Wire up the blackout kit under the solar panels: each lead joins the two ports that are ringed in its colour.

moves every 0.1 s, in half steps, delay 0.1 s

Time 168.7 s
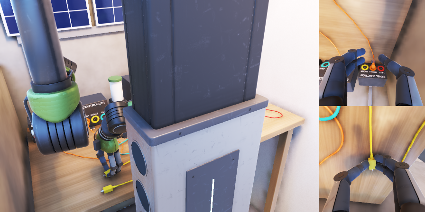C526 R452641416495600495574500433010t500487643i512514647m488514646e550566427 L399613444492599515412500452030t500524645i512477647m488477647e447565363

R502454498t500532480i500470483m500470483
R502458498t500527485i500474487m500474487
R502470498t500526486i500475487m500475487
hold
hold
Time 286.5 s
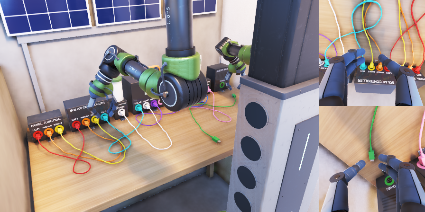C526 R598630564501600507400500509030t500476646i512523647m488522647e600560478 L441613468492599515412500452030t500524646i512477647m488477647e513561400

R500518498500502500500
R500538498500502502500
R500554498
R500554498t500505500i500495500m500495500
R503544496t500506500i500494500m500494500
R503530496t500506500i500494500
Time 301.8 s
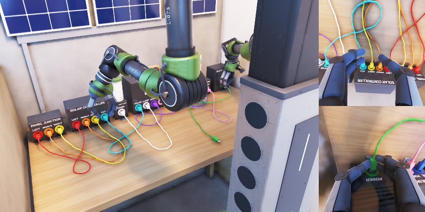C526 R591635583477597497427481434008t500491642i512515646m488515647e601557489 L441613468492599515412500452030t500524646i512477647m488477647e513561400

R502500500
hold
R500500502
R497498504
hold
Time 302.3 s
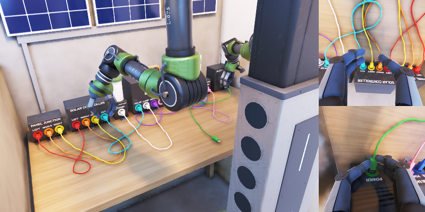C526 R591635583477597497427481434008t500491642i512515646m488515647e601557489 L441613468492599515412500452030t500524646i512477647m488477647e513561400

R497498505
R499500504
R498502502
R498500502
R498498498
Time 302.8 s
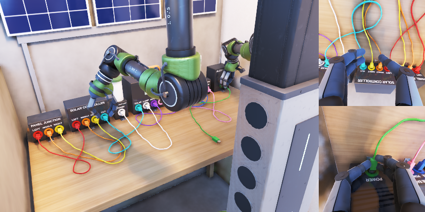C526 R591635583477597497427481434008t500491642i512515646m488515647e601557490 L441613468492599515412500452030t500524646i512477647m488477647e513561400

R498498498
hold
R497498495
R495498493
hold
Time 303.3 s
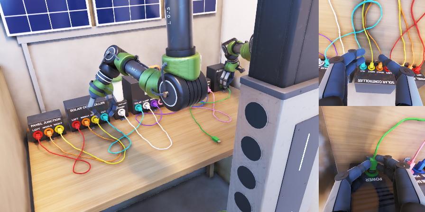C526 R591635583477597498427481434008t500490642i512515646m488515647e601557489 L441613468492599515412500452030t500524646i512477647m488477647e513561400

R497496493
R501496496
R500498498
R498498502
R497498504
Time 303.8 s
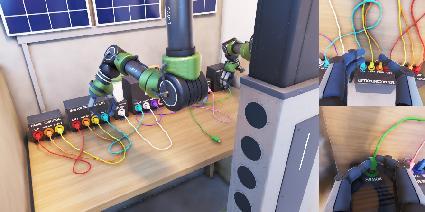C526 R591635582477597497427481434008t500490642i512515646m488515647e601557489 L441613468492599515412500452030t500524646i512477647m488477647e513561400

R495498505
R495496505
R493494503
R496492499
R496492499
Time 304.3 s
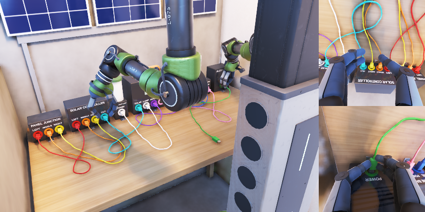C526 R591635583478597497427481434008t500490642i512515646m488515647e601557489 L441613468492599515412500452030t500524646i512477647m488477647e513561400

R498492500
R498490498
R498494498
R500496500
R498498502
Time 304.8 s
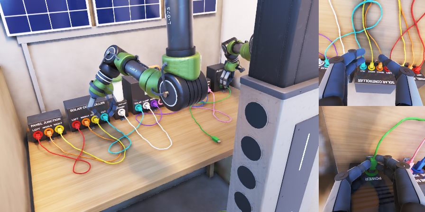C526 R591635582478597497427481434008t500490643i512515646m488515647e601557489 L441613468492599514412500452030t500524646i512477647m488477647e513561399

R497496504
R497496505
R497494505
R497492504
R502490502
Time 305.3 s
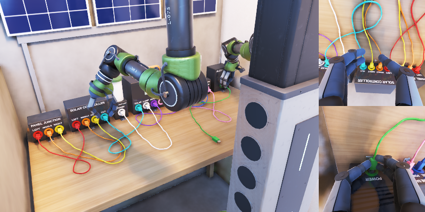C526 R591635583478597497427481434008t500490642i512515646m488515647e601557489 L441613468492599515412500452030t500524646i512477647m488477647e513561399

R502488502
R502490500
R504494499
R502496500
R501496504
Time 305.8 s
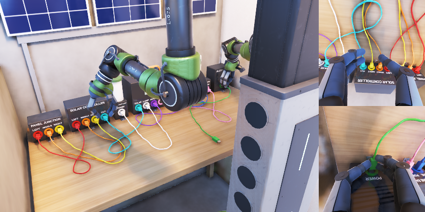C526 R591634583478597497427481434008t500491642i512515646m488515647e601557489 L441613468492599514412500452030t500524646i512477647m488477647e513561399

R499496504
R499498506
hold
R499494506
R503494505
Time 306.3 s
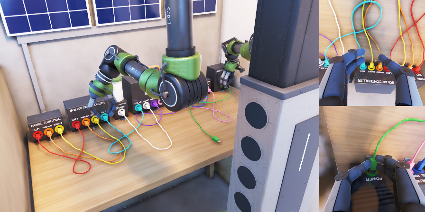C526 R591635583478597497427481434008t500491642i512515646m488515647e601557490 L441613468492599515412500452030t500524646i512477647m488477647e513561399

R505492505
R507494504
R506496501
R502498500
R500498502
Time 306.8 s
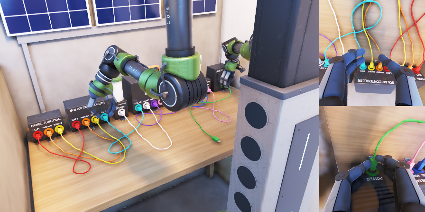C526 R592635583477597497428481434007t500491642i512515646m488515647e601557489 L441613468492599515412500452030t500524646i512477647m488477647e513561400

R497498504
hold
R499496506
R501496506
R503498505
R505500505
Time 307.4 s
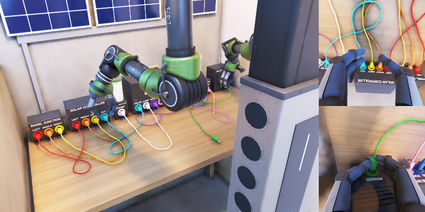C526 R592635583477597497427481434007t500491642i512515646m488515647e601557490 L441613468492599515412500452030t500524646i512477647m488477647e513561400

R505498503
R504498501
R502498500
R500498502
hold
R499498504
R499498506
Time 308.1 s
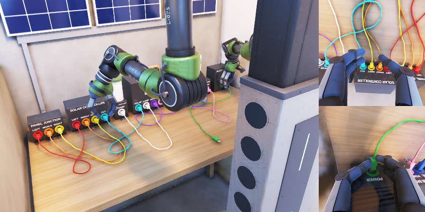C526 R592635583477597497428481434007t500491642i512515646m488516647e601557489 L441613468492599515412500452030t500524646i512477647m488477647e513561400

R499500504
R502502502
hold
R502502500
R500500498
R500500500
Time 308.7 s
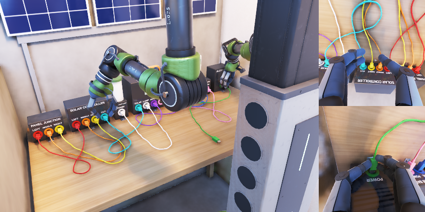C526 R592635583477597497428481434007t500491642i512516646m488516647e601557490 L441613468492599515412500452030t500524646i512477647m488477647e513561400

R500500502
hold
R497498504
hold
R498502502
R496502499
hold
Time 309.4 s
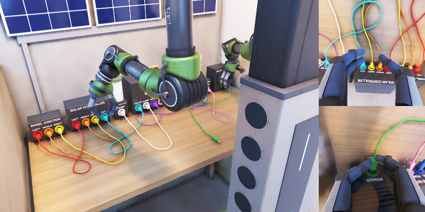C526 R592635583477597497427481434007t500491642i512516646m488516647e601557490 L441613468492599515412500452030t500524646i512477647m488477647e513561400

R495502495
R495500495
R493502494
R493500492
R497500495
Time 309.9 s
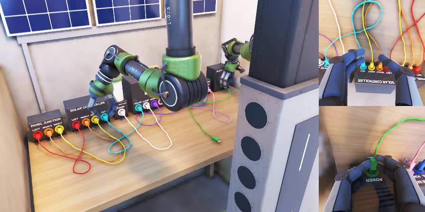C526 R591635583477597498427482434007t500491642i512516646m488515647e601557489 L441613468492599515412500452030t500524646i512477647m488477647e513561400

R498498498
R498500500
R498500502
hold
R496498501
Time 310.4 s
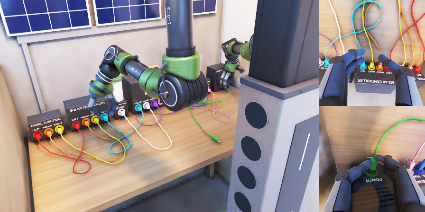C526 R591635583477597498427481434007t500491642i512516646m488515647e601557489 L441613468492599515412500452030t500524646i512477647m488477647e513561400

R494498499
R493498496
R491496494
hold
R495496493
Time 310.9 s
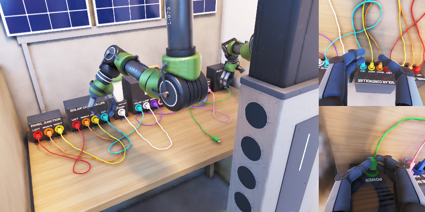C526 R591635583478597498427482434007t500491642i512516646m488515647e601557489 L441613468492599515412500452030t500524646i512477647m488477647e513561400

R498498498
R498498500
R498498502
hold
R495498503
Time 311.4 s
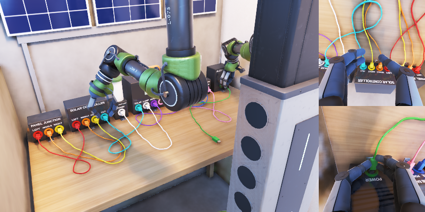C526 R591635583478597497427481434007t500491642i512516646m488515647e601557489 L441613468492599515412500452030t500524646i512477647m488477647e513561400

R494496501
R494494499
R493490496
hold
R497492495
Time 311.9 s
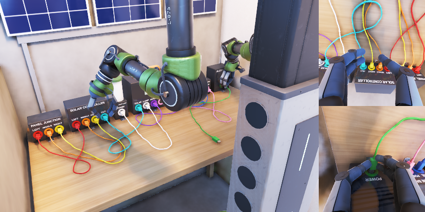C526 R591635583478597497427481434007t500491642i512516646m488515647e601557489 L441613468492599515412500452030t500524646i512477647m488477647e513561400

R498496498
R500498500
R498498502
hold
hold
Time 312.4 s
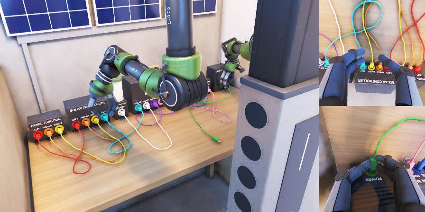C526 R591635583478597497427481434007t500491642i512516646m488515647e601557489 L441613468492599515412500452030t500524646i512477647m488477647e513561399

hold
R495496505
R492496509
R491496512
R488496516
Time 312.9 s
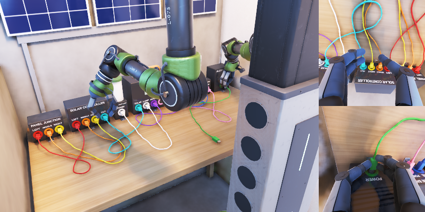C526 R591635583478597497427481434007t500491642i512516646m488515647e601557489 L441613468492599515412500452030t500524646i512477647m488477647e513561400

R488494520
R485494523
R484494525
R482494527
R482494529
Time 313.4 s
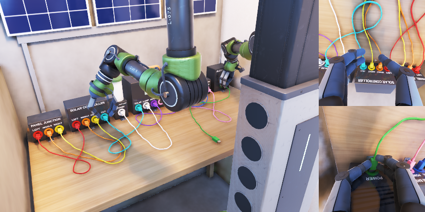C526 R591635584478597496427481434007t500491642i512516646m488515647e601556492 L441613468492599515412500452030t500524646i512477647m488477647e513561400

R482496529
R479496534
R478496538
R497502504500500500500
hold
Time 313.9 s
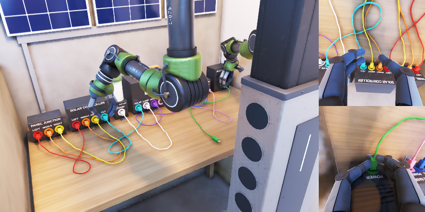C526 R591635584478597496427481434008t500491642i512516646m488515647e600555493 L441613467491598515412500452030t500524646i512477647m488477647e513561400

hold
hold
hold
hold
R496502499
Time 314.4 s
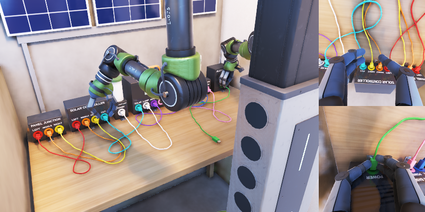C526 R591635584478597496427481434007t500491642i512516646m488515647e601556492 L441613468492599515412500452030t500524646i512477647m488477647e513561400

R499502494
R502502492
hold
hold
R500502492
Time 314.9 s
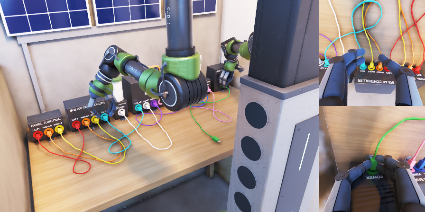C526 R591635584478597496427481434007t500491642i512515646m488515647e601556491 L441613468492599514412500452030t500524646i512477647m488477647e513561400

hold
hold
Rt500531479i500470484m500468482
Rt500516491i500483492m500482491
Rt500495501i500499499m500499498
Rt500488503i500506500m500506499
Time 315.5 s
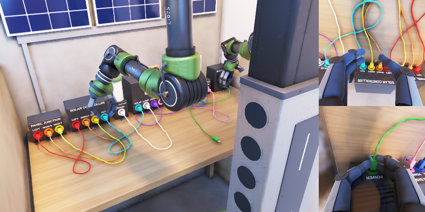C526 R591635584478597496427481434008t500490642i512515646m488515647e601556491 L441613468492599515412500452030t500524646i512477647m488477647e513561399

Rt500487503i500507501m500507500
Rt500488503i500507501
Rt500496501i500503500m500503500
Rm500501500
Rt500502500i500499500m500499500
hold
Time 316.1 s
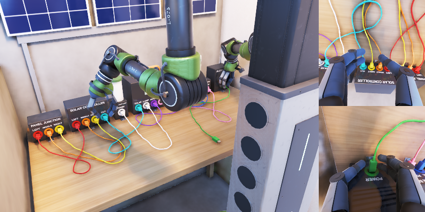C526 R591635583478597496427481434027t500477646i512522646m488522647e601556491 L441613468492599515412500452030t500524646i512477647m488477647e513561399

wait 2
R501490494t500498500i500502500m500502500
R499474485500498500500
R489460467500492498500
R473454445501484496500
R453460421503474496500
R431470402503464495500
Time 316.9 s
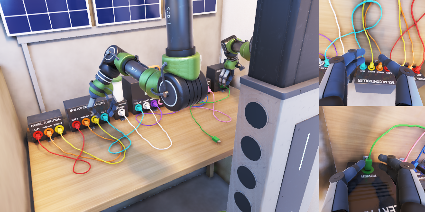C526 R589631579479598495429482432030t500476646i512523647m488523647e601558485 L441613468492599515412500452030t500524646i512477647m488477647e513561399

R414480392503458495500
R403490390505454495500
R396494394505452495500
R391498397505450495500
R383498404507450495500
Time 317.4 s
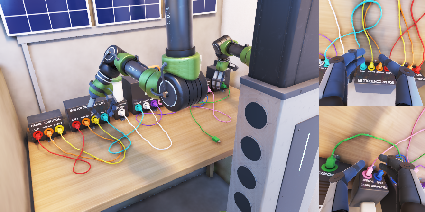C526 R573627559485599494450487414030t500476646i512523647m488523647e602561467 L441613468492599515412500452030t500524646i512477647m488477647e513561400

R380500409507448495500
R375500416507448497500
R371500424507448497500
R365500431506450499500
R362502438508450500500
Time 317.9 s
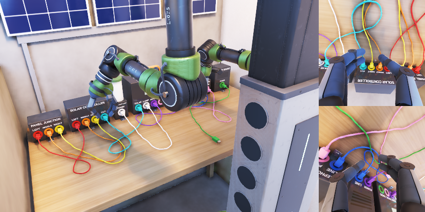C526 R549627542491599494483493402030t500476646i512523647m488523647e604562460 L441613468492599515412500452030t500524646i512477647m488477647e513561400

R366504447508454500500
R378508458506458499500
R400514469506466501500
R427520478504474501500
R454520486
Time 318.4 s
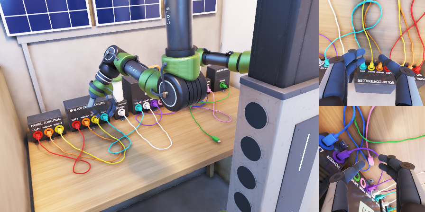C526 R524628532494600497514498401030t500476646i512523647m488523647e598561464 L441613468492599515412500452030t500524646i512477647m488477647e513561400

R477514493502492502500
hold
hold
hold
hold
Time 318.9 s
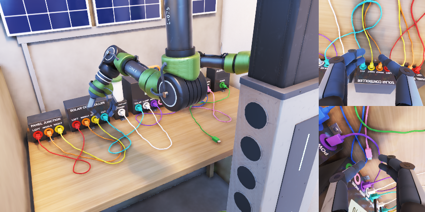C526 R517631530494600498521500402030t500476646i512523647m488523647e595561466 L441613468492599515412500452030t500524646i512477647m488477647e513561400

hold
hold
R502500500
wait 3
R509516508500496500500
R513534515500492500500
R516548513500492500500
R511550508t500505500i500496500m500496500
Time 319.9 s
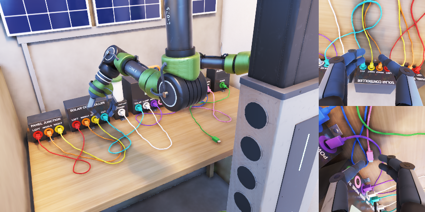C526 R518634532494600498523499403030t500476646i512523647m488523647e595561466 L441613468492599515412500452030t500524646i512477647m488477647e513561400

R505542503t500506500i500495500m500495500
R502530500t500506500i500495500m500495500
R500518498t500506500i500495500m500495500
Rt500506500i500495500m500495500
Rt500506500i500495500m500495500
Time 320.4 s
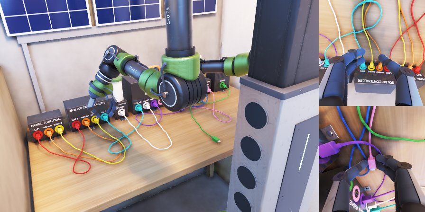C526 R519641533494600498525499403017t500483646i512517647m488517647e594561467 L441613468492599515412500452030t500524646i512477647m488477647e513561400

Rt500502500i500495500m500499500
Rt500510496i500493498m500493498
R502500498t500527486i500480491m500479491
R502494498t500539473i500469483m500468483
R502484500t500541469i500466480m500465480
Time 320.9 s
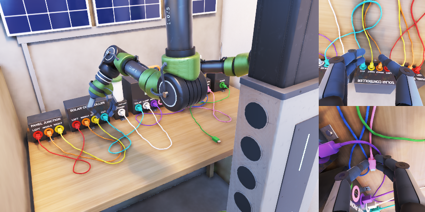C526 R519641533494600498525500403011t500487645i512515647m488515647e594561467 L441613468492599515412500452030t500524646i512477647m488477647e513561400

R500468500t500539470
R500456498t500537474i500467482m500467482
R502452498t500532480i500471485m500471485
R502456498t500528484i500474488m500474488
R502470498
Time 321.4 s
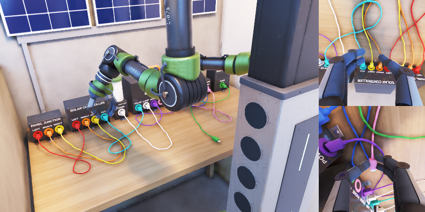C526 R519635533493600498525500403009t500489644i512516647m488515647e595561466 L441613468492599515412500452030t500524646i512477647m488477647e513561400

hold
hold
hold
hold
R493486492500506500500
R484474487500514500500
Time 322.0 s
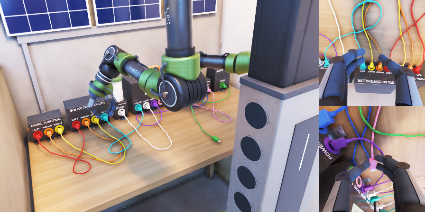C526 R519632533494600498524499403010t500489644i512516647m488515647e596561466 L441613468492599515412500452030t500524646i512477647m488477647e513561400

R477468483498528500500
R474472480498544502500
R472480478496560501500
R474486478496570501500
R475494481495576503500
